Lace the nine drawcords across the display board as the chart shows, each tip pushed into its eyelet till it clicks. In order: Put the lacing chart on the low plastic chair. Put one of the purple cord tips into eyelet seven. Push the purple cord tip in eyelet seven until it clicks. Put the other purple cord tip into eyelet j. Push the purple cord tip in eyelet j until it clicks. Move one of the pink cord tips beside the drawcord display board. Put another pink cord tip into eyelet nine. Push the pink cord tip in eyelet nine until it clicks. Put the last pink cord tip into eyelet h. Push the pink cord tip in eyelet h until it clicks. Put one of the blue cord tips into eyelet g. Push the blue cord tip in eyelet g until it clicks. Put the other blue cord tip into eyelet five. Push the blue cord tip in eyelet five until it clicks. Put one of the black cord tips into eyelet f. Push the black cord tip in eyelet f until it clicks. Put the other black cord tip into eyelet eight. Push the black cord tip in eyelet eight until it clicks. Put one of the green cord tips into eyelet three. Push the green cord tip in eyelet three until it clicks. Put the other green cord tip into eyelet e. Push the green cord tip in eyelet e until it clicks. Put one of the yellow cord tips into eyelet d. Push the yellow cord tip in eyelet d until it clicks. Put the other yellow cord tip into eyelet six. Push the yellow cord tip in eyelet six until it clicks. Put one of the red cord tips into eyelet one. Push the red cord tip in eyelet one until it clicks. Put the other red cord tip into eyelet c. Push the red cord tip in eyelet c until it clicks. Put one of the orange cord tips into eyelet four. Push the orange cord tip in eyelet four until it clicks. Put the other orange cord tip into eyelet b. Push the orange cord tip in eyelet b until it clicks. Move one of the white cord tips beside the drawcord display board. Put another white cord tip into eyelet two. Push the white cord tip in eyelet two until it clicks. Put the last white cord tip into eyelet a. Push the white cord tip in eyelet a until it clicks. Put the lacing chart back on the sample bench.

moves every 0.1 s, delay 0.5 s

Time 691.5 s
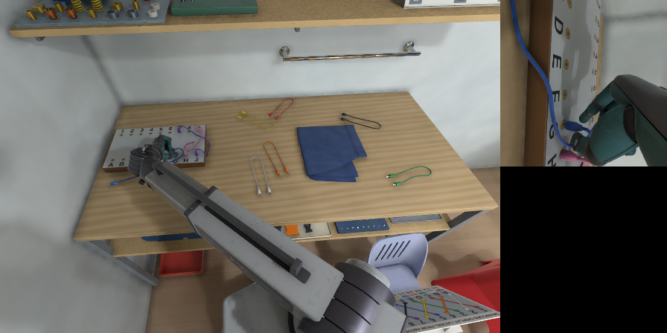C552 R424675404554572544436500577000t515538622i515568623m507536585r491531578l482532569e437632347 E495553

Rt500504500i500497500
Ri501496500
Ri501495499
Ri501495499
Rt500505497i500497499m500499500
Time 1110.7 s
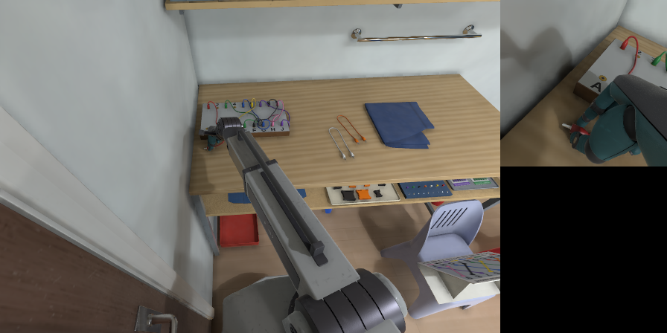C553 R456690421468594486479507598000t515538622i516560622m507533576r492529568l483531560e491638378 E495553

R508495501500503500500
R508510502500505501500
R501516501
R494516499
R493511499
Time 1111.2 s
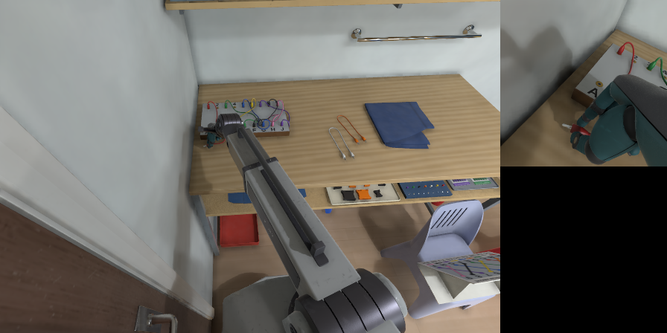C553 R457684421468594486480507598000t515538622i516561622m507534577r492530569l483531562e492632378 E495553

R496506499
R499503500
Rt502505499m500500501r499500500l501500502
hold
hold
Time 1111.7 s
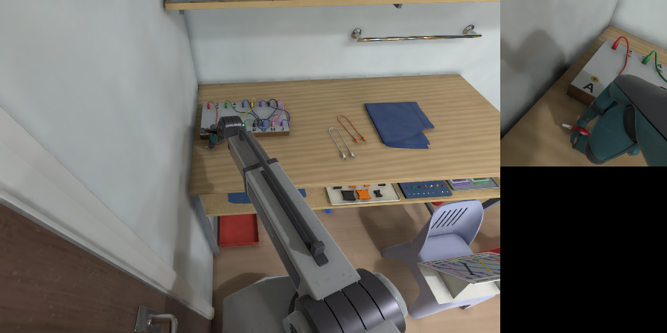C553 R457689421467594488484507598000t515538622i516561622m507534577r492530569l483531562e491638377 E495553

hold
Rt500503499i500498500
Rt499500500i500499500r500500499l500500499
Rt500499500i500501500r500500499l500500499
Rr500500499l501500500
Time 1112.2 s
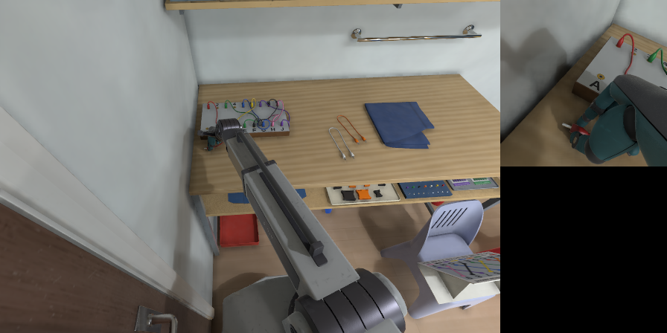C553 R456690420467594488484507598000t516538622i516561622m507534578r491530570l483531563e491638377 E495553

Rt500499499i500501500r500500501l500500501
Rt500499499i500502500r500500501
Rt500496500i499505501r499500500
Ri499504500r500500499
Rt500495500i500502500m500501504r500501503l501501502
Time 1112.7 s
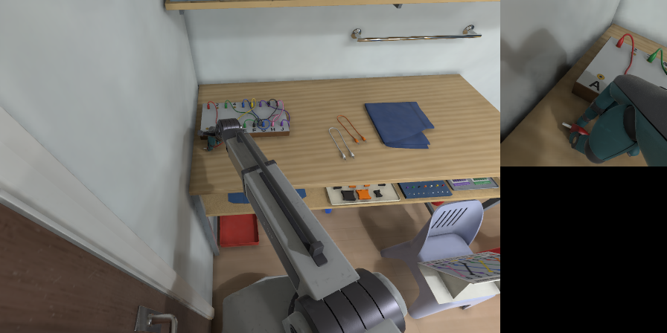C553 R456690420467594488484507598000t516537623i516561622m507534578r491530570l482530562e491638377 E495553

Ri500499500m500501503l501500504
Rm500501503
Rm499501503r500501503l500500504
Rt499500500i500499500m499501505r500501503
hold
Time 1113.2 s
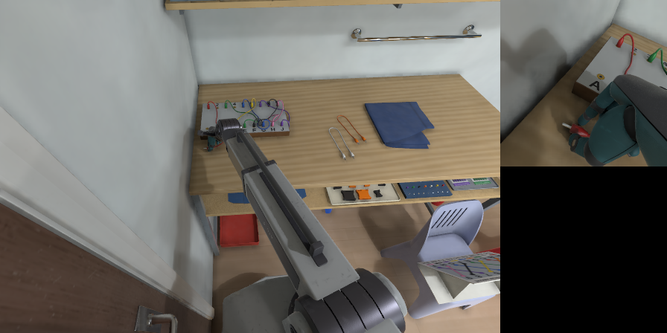C553 R456690420467594488484507598002t516533622i515566622m507534579r491530571l482530563e491638377 E495553

Rm500501503r500500502l500501502
hold
Rm500501501l500501502
R501497501l500501502
R501493501
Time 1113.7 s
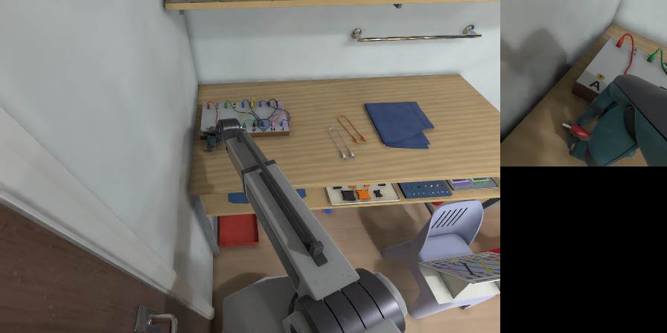C553 R456690420467594488484507598004t515531622i515564623m506535584r492531576l482531568e491638377 E495553

R501488500
R502481500
R506478502
R513481504
R516488505
R514495504
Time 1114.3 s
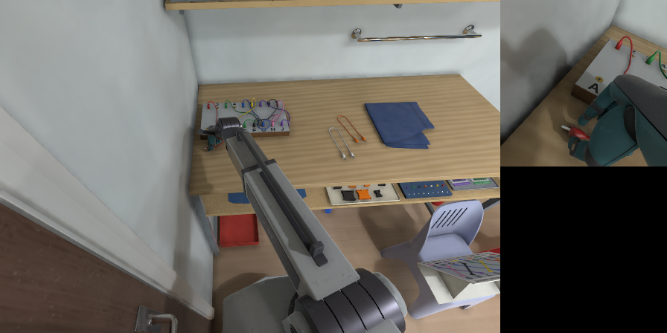C553 R456687420467594488484507598004t515531622i515564622m506536587r492531578l482532570e491636377 E495553

R510499503
R505500502
hold
hold
R497505499
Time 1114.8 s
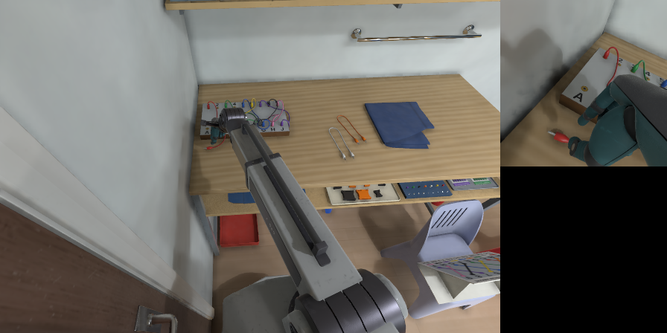C553 R462679422467594488484507598004t515531622i515564622m506536587r492531578l482532570e496629378 E495553

R493510498500499499500
R489515497
R488518497500499500500
R490517498500499500500
R493515499500499500500
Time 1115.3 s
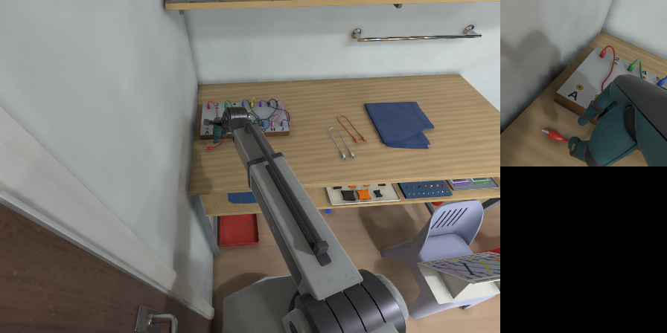C553 R462680422467594488484507598004t515531622i515564622m506536587r492531578l482532570e496630378 E495553

R497510499
R499506500
hold
hold
R501501500
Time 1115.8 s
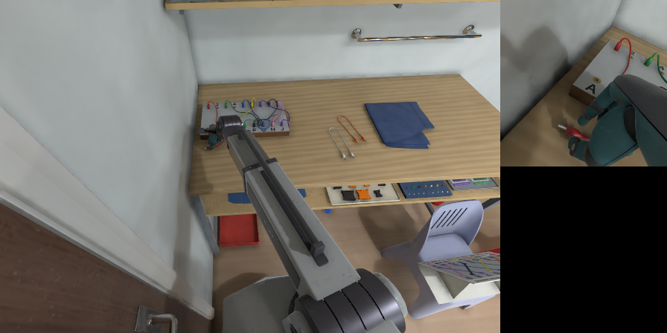C553 R457689420468594487482507598004t515531622i515564622m506536587r492531578l482532570e491637378 E495553

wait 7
R501502501t500502500i500498500
Rt500505500i501495499
R501501500
Rt500505500
Rt500505500i500503501
Rt500505500i499504501
Rt500506500
Rt500507499i500498500
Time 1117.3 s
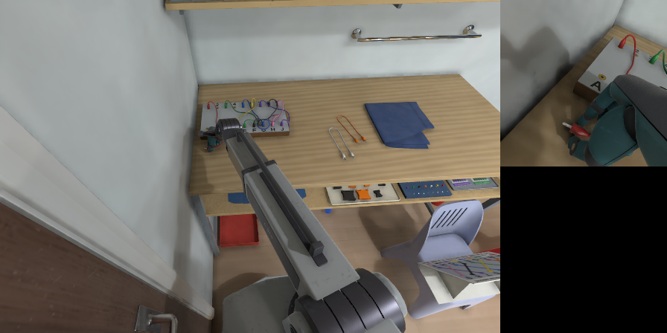C553 R456691420468594487482507598002t515532622i516561622m506536587r492531578l482532570e491638377 E495553

Rt499507499i500496499
Rt499507499i501495499
Rt499505498i500497500r500500499
Rt500509496i501493499m500498496r500499496l501500497
Rl502499496
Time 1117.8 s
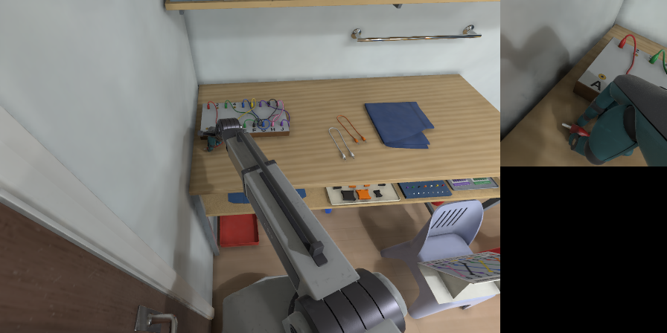C553 R455689419468594488483507598000t516536623i516563622m506536587r492531578l482532570e489636376 E495553

R501501502t500509496i501492498m500498496r500499496
Rm501498496r500499496l502499496
Rm501498496r500499496l501499496
Rt500508497i501494499m501498496r500499496
Rt500509497i501493499m500499496r500499496l501500497
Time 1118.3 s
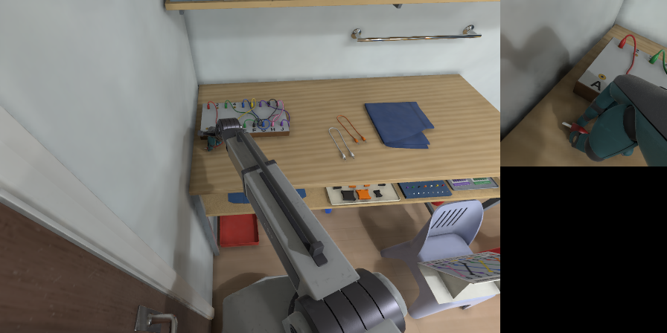C553 R455689419468594488483507598000t516539622i516561622m506536585r492531577l482532569e489637376 E495553

Ri501494499m500499496r500499496
Ri501493498m500499496r500499496
R501500500t500508497m500499496l500501499
Rt500509497m500499496r500500497l500501499
R501499501t500506498i501495499m500500497l500501500
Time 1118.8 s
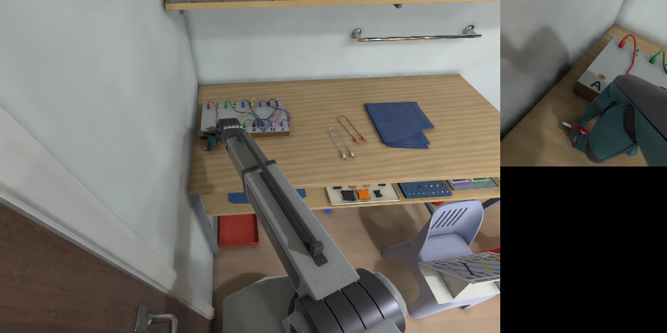C553 R456691420468594487482507598000t516539622i516561622m507534581r492529572l483530563e491638377 E495553

R501498501t499505498m500500499r500501499l500500502
R501497501m500500501r500501500l500500503
R500496500m500500502r499501501
R500493500t500505498m500501502l501500503
R501489501
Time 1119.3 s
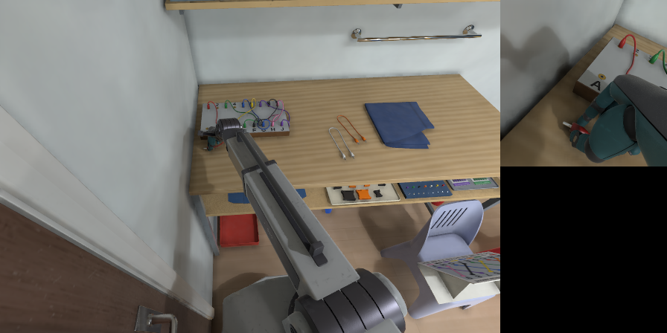C553 R456690420468594487482507598000t516539622i516561622m507533576r492529568l483531560e491638377 E495553

R504484501
R507482501
R509495501500501500500
R508511502500502500500
R501517501
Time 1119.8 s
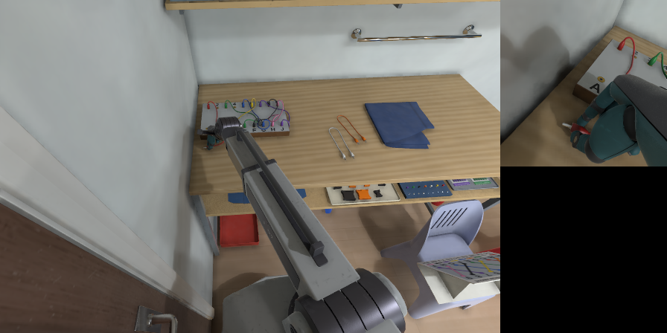C553 R456688420468594487482507598000t515539622i516562622m507533576r492530570l483531562e491635377 E495553

R494515500t501505499i500495499m500500501r500500499
R493510499
R495506499
R498503500
hold
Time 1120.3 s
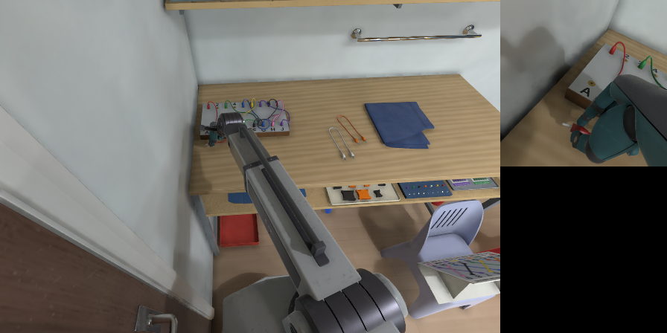C553 R459687421468594488484507598000t515539622i516562622m507534577r492530570l483531563e493635377 E495553

hold
Rt501504498i501497499r500500499l500500501
Rt500501500i500499500r500500499
Rt500499500i500501500r499500500l501500500
Rr499500500l501500500
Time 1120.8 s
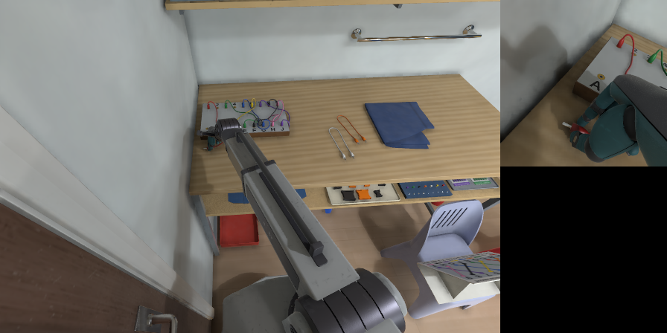C553 R456690420468594488484507598000t516539623i516561622m507534578r492530570l483531563e490638377 E495553

Rt500499500i500501500r501500500
Rt500499500r501500500
Rt500497500i499503500
Rt500496500i499504501
Rt500495500i500503501m500500502r499500501l500500502
Rt500496499i500501500m500501505r499501503l499501505
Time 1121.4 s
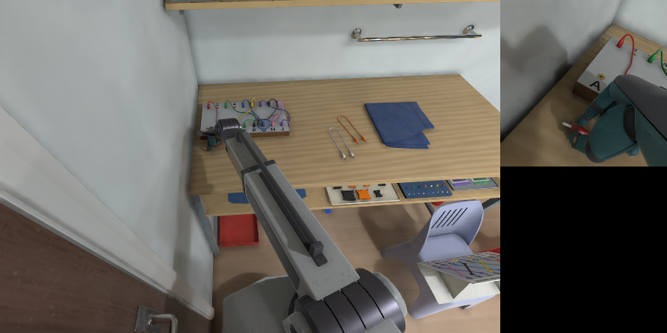C553 R456690420468594488484507598000t516537623i516563622m507534578r492530571l483530563e490638377 E495553

Ri500498500m500501505
Rm500501505r500501503l500501505
Ri500498500m500501503r500501503l500501502
Rm500502503l501501502
Rr500500502l500501502
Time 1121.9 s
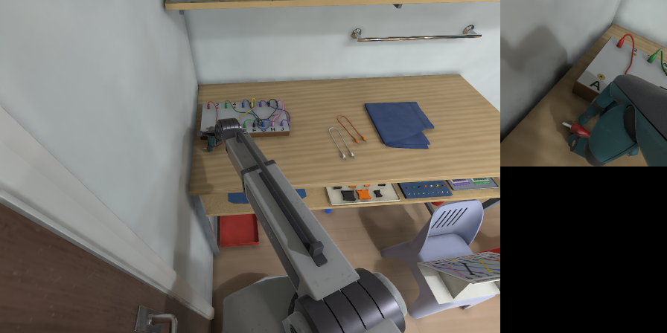C553 R456690420468594488484507598003t516532623i515567623m507534580r492530572l482530564e490638377 E495553

Rm499501502l500501502
R501495501
R501490501500501501500
R503485500499501503500
R506481501499500505500
R510484502499500508500
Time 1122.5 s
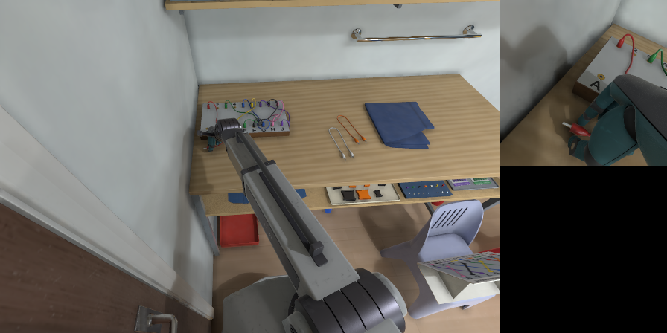C553 R456690420468594488484507598004t515531622i515564622m507536586r492531578l482532569e490638377 E495553

R513490503499500512500
R516496503499501514500
R516500503499501515500
R516502503499501515500t499500500
R515504503499501513500
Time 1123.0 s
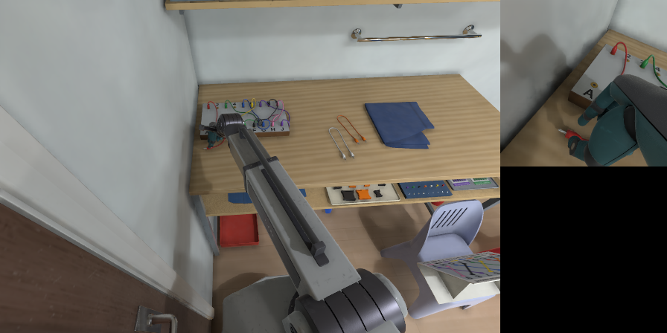C553 R458683420461591487484507598004t516531622i515564622m506536587r492531578l482532570e495633377 E495553

R513504503499500511500
R510503502499500510500
R508503502499501507500
R505502502499501504500
R503501501500500502500
